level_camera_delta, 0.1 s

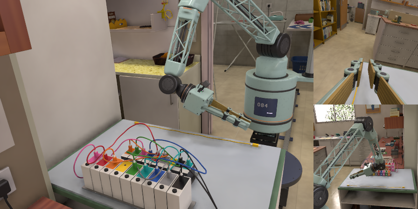R 310 485 942, 81 39 -43, -45 -5 -89, 16. Base. Camera 597, -3 38 93, 100 7 0

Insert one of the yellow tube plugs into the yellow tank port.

R519529499502504493499 B500500500
